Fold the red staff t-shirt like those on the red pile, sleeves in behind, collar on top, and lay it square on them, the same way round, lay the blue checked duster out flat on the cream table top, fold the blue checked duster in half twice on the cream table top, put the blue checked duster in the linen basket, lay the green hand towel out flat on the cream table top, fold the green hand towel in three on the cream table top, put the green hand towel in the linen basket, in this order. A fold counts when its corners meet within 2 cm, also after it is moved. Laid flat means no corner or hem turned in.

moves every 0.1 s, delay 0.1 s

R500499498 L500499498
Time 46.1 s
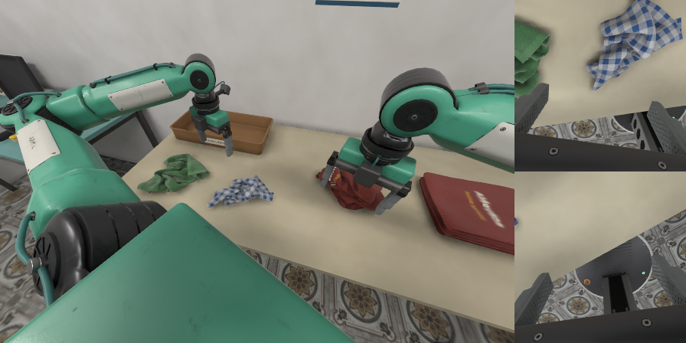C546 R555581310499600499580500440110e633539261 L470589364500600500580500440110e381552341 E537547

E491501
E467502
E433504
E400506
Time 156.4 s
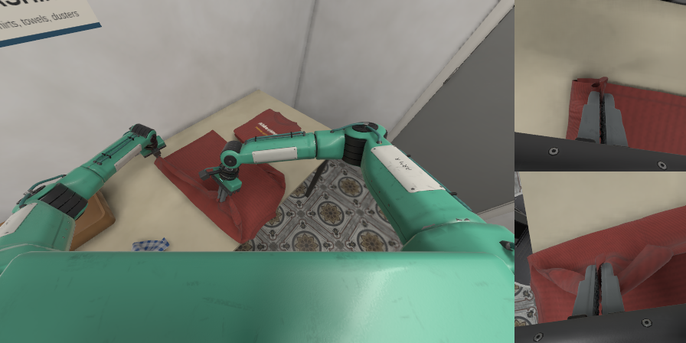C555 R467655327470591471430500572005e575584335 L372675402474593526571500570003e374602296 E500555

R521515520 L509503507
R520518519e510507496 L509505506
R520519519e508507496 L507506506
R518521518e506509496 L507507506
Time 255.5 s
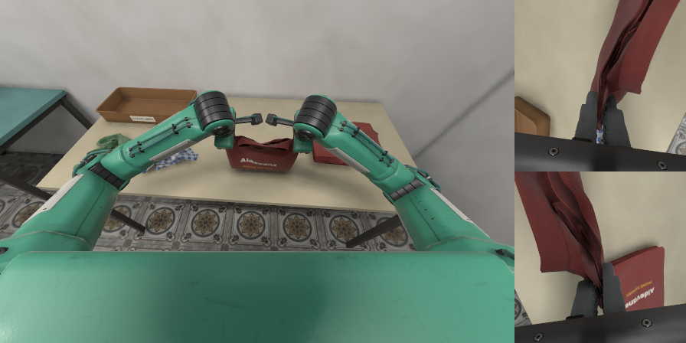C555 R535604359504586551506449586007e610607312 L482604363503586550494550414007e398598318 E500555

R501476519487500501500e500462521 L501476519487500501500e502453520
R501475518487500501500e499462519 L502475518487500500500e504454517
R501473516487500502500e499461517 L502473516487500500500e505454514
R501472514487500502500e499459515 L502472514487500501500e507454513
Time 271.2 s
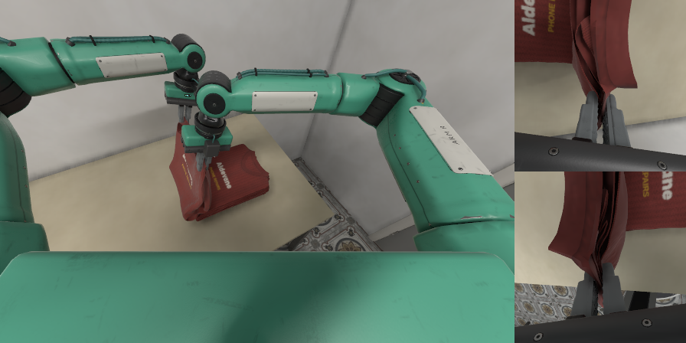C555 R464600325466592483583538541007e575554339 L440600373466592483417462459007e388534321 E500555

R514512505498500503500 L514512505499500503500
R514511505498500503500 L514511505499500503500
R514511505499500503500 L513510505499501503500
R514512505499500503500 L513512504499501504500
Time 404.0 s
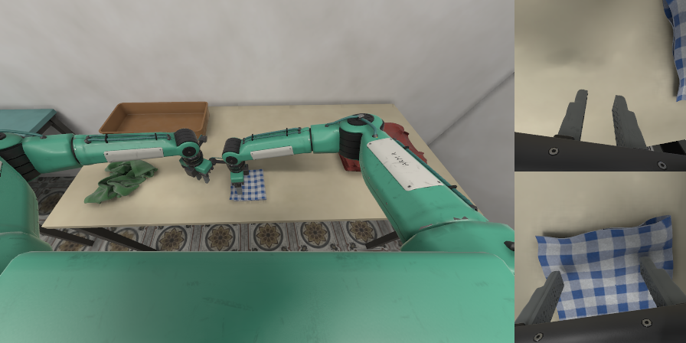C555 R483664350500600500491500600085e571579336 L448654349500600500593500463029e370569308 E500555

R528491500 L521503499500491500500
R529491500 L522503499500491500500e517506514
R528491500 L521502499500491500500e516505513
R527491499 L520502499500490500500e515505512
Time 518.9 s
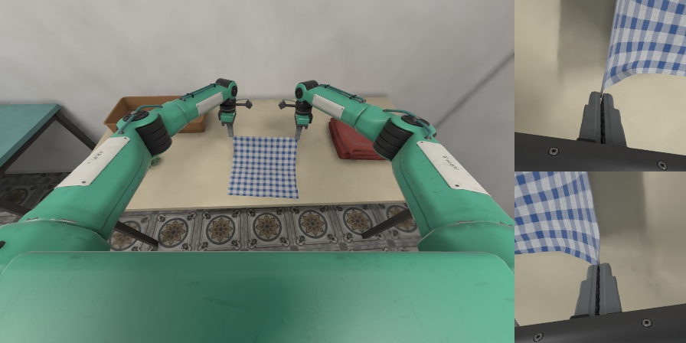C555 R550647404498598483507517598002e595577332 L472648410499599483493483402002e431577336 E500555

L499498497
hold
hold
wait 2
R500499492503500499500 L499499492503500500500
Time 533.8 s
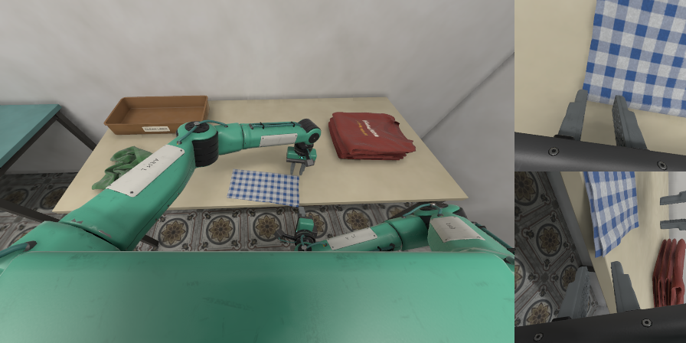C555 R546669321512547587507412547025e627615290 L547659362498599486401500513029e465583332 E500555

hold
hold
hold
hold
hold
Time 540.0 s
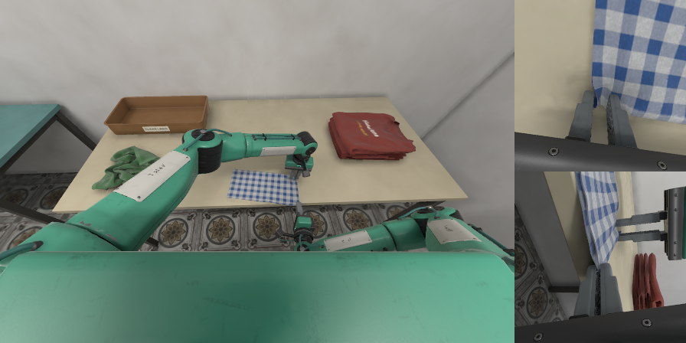C555 R546671331505525597502403525003e626617289 L547671364499600497401500513015e466587331 E500555

hold
L498501499500500500497
hold
L498501499500500500497
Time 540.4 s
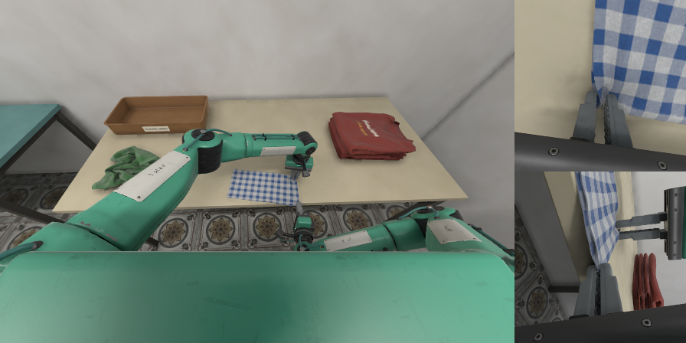C555 R546671331505525597502403525003e626617289 L547671364499600497401500513010e466587331 E500555

hold
L499501499500500500497
hold
hold
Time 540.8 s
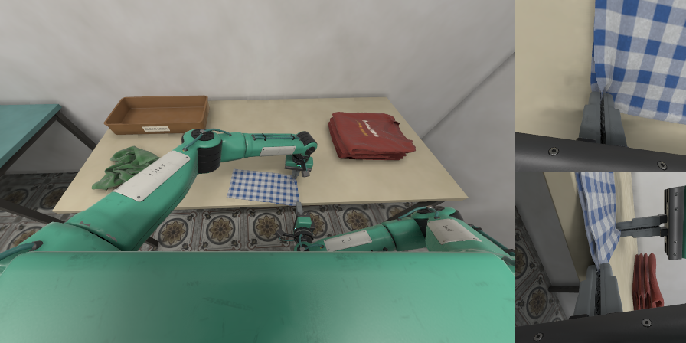C555 R546671331505525597502403525003e626617289 L547671364499600497401500513002e466587331 E500555

hold
hold
L499501499500500500504
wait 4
R498496499499499495500 L498498499
R496491499499498491500 L498494499
R493486500499497487500 L496490500
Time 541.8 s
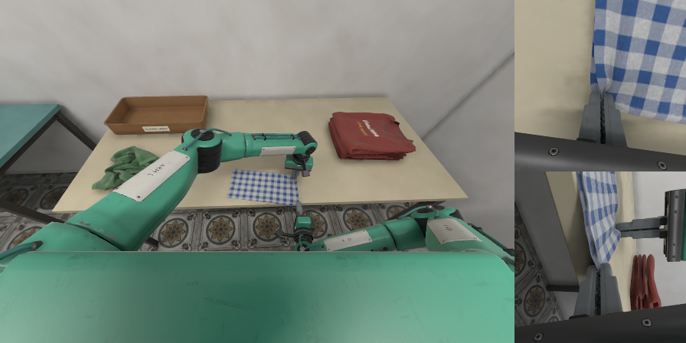C555 R546670331505526596497404526003e626617289 L547670364499600496401499513002e465587331 E500555

R491484500499496484500e494494514 L494486500
R490485500499495482500e492494516 L491485500
R489487501499496482500 L489485500
R489488500499496482500e493501506 L488485500499500500500
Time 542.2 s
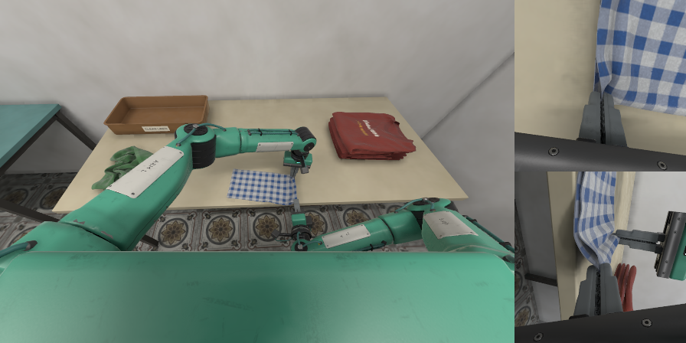C555 R543665331505526596476407527003e624615294 L545666364499600497401499513002e462584333 E500555

R489488500499496482500e495503501 L488486500
R489490500499496482500e493503503 L488488500499500499500
R488491501500496482500e492504504 L489490500499500498500
R488492501499496482500e493506500 L488492501499500498500
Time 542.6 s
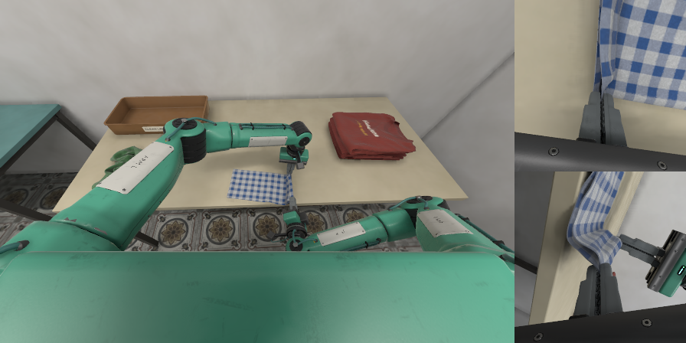C555 R538660332507526596448419526003e621616296 L539660365500600495401501513002e456581335 E500555

R487493500499496483500e494508498 L488493501499500498500
R487493500499495483500e493508497 L489493500499500498500
R488493500499495482500e493508497 L489493500499500498500
R488493501499496482500e492509497 L489493500499500498500
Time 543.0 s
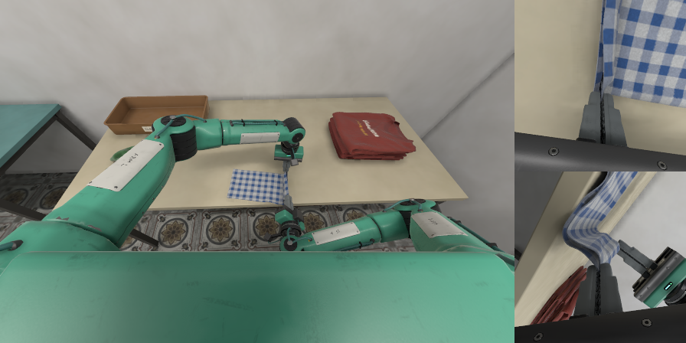C555 R533657332507526596427436522003e618619295 L535657365503600494401504513002e449580336 E500555

R487493501499496482500e491510497 L489493500499500498500
R487493501498496482500e491509497 L488493501499500498500
R487494500498496482500e491508497 L488493501498500497500
R487495500499496482500e490509497 L488494500499500496500
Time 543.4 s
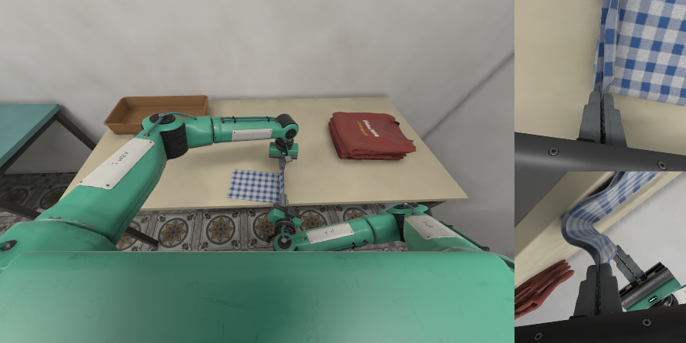C555 R528654333508526596413455519003e614623294 L531655366506600492401506513002e443579337 E500555

R486495500499496482500e489510497 L487495500499500496500
R485496500498496482500e488511496 L486496501499500496500
R485497501498496482500e488510496 L486497501499500495500
R485497501498495483500e487510496 L487497500499500495500
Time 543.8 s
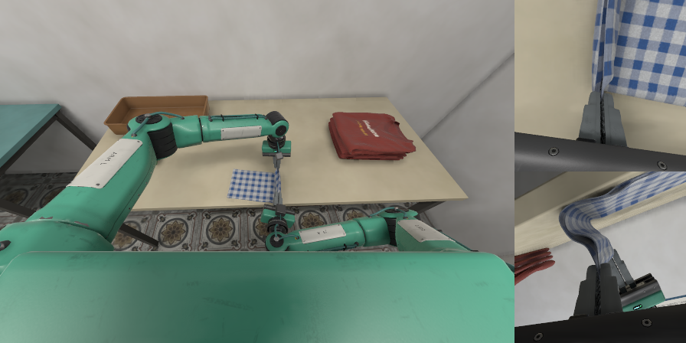C555 R522653334509526596402484514003e609628292 L525653367512599490402513513002e435579336 E500555

R485497501499495483500e487510496 L487497501499500495500
R485497500499496482500e486510496 L487497501499500495500
R485496500498496482500e485510496 L486497500499500495500
R484497501498496482500e485510495 L486497500499500495500
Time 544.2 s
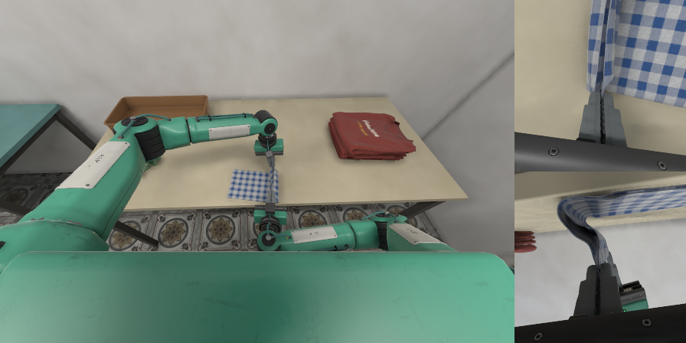C555 R516652334510526596401510507003e604632290 L519652367519597489403521512002e427580335 E500555

R485498501498496482500e485510495 L486498501499500495500
R484500501498496482500e484509495 L485499501499500495500
R483501501498496483500e483510494 L484501501499500494500
R482503501498496483500e481510493 L484503501499500493500
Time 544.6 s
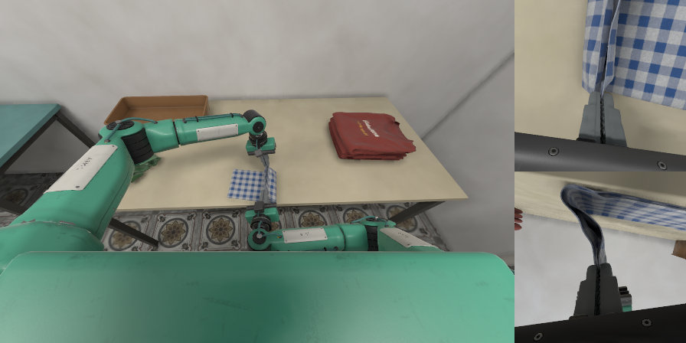C555 R509651335511526596407537501003e597637288 L513651368527596488405528512002e418582333 E500555

R482503501498496482500e481510493 L484504501499500493500
R482503501498496482500e481508494 L484503501500500493500
R482503501498496483500e481505501 L483503501500500493500
R482504501498496483500 L483503501499500493500
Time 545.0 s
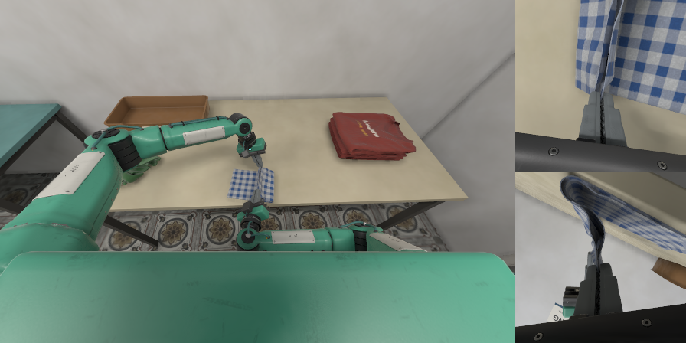C555 R501653336512526596420560494003e589641285 L506653369537592487408538512002e409585329 E500555

R481505501497496482500 L483505501499500493500
R480506502497496482500 L483507502499500492500
R479508502497496483500 L481509501499500492500e483509488
R479510502497496484500 L481509501499500493500
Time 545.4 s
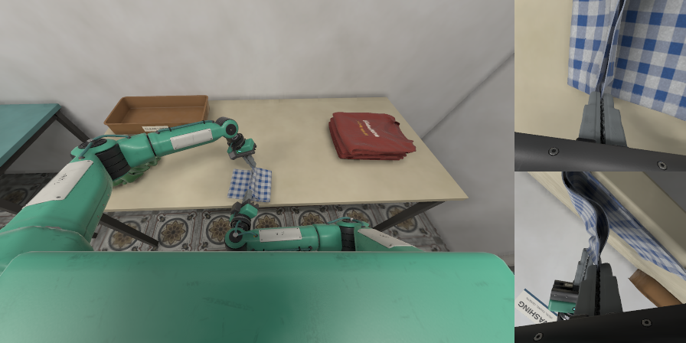C555 R493656337514526596439578487003e580641289 L499656370547587485413548511002e401589324 E500555

R481509502498497485500 L483509501499500493500
R485507501498498488500 L487507501499500494500
R490505500498498491500 L490505500500500496500
R496502500 L495502500
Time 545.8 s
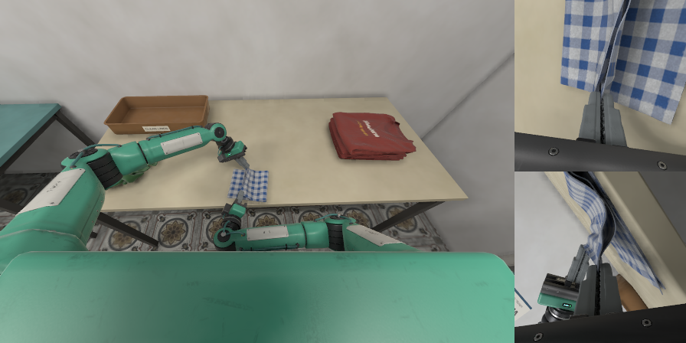C555 R485660338515526595457589483003e571640291 L492659371555582484418557510002e395593319 E500555

R499500499
R501499499
hold
hold
hold
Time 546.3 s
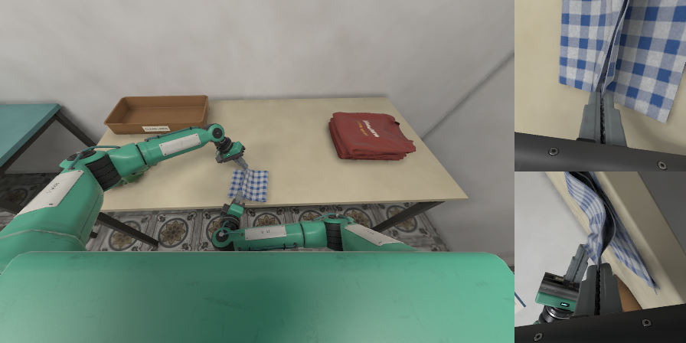C555 R484660338515526595459589482003e569640292 L491660371555582484419557511002e393594318 E500555

L502499499
R502499499 L503499498
hold
hold
hold
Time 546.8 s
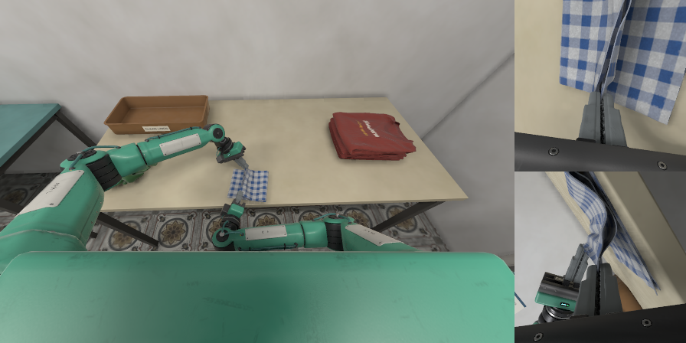C555 R485660338515526595459589482003e570640292 L492660371555582484419557511002e394594318 E500555

R498501500498500499500 L499500500500500499500
R496502501495499498500 L496502501499500498500
R493503501492498497500 L494503501499500497500
R491503501490498496500 L492504501500500496500
R490503501489498496500 L492504501500500496500
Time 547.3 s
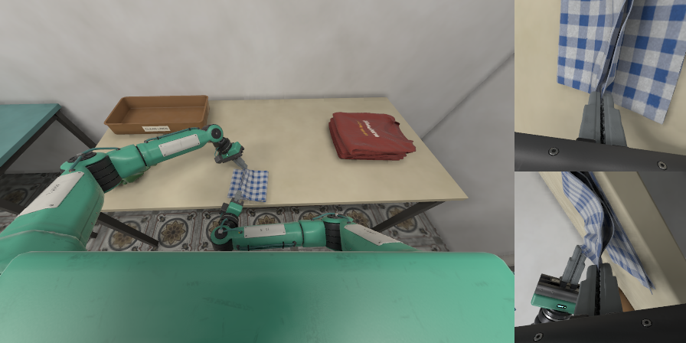C555 R483661339514532594462589475003e568640292 L490661371558580483420559510002e393595317 E500555

R490503501489498496500 L491505501500500496500
R490504501491499496500 L492505501500500496500
R490505501494499496500 L492505501499500495500
R490505500497498496500 L491505501499500495500
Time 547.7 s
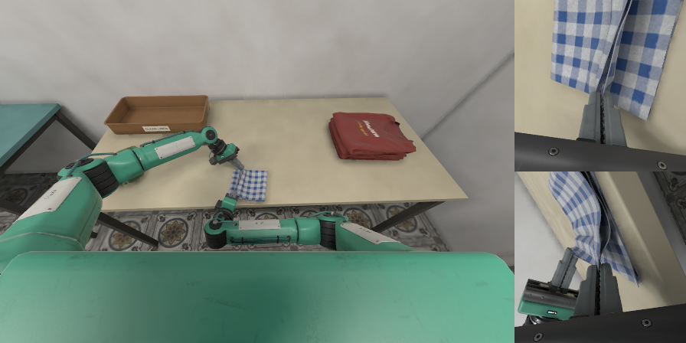C555 R478663339515545588468586461003e563639293 L486664372562576483424564510002e391598314 E500555

R491504501499498496500 L491505501500500495500
R493503500 L494505500500500496500
R495502500499499498500 L496502500500500497500
L499501499
